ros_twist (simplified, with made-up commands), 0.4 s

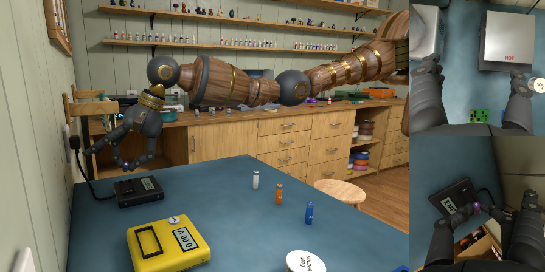R 837 -380 945, 41 -8 -91, 86 -29 41, 8, tips 0 -14 144, 23 89 140, 0 12 146, -23 79 145. L 674 236 998, 54 0 -84, 0 -100 0, 126, tips 0 76 145, 23 -74 147, 0 -74 147, -23 -74 147. Camera 907 201 1156, -42 -87 -25, -90 43 0

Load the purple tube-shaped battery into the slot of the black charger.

right_twist: {linear: {x: 0.000, y: 0.001, z: -0.056}, angular: {x: 0.01, y: 0.02, z: 0.02}}
right_gripper: {position: 0.000}
right_thumb: {thumb_x: 0.000, thumb_y: 0.000, thumb_z: 0.000}
right_index: {index_x: 0.000, index_y: 0.000, index_z: 0.000}
right_middle: {middle_x: 0.000, middle_y: 0.000, middle_z: 0.000}
right_ring: {ring_x: 0.000, ring_y: 0.000, ring_z: 0.000}
left_twist: {linear: {x: 0.000, y: 0.000, z: 0.000}, angular: {x: 0.00, y: 0.00, z: 0.00}}
left_gripper: {position: 0.126}
left_thumb: {thumb_x: 0.000, thumb_y: 0.000, thumb_z: 0.000}
left_index: {index_x: 0.000, index_y: 0.000, index_z: 0.000}
left_middle: {middle_x: 0.000, middle_y: 0.000, middle_z: 0.000}
left_ring: {ring_x: 0.000, ring_y: 0.000, ring_z: 0.000}
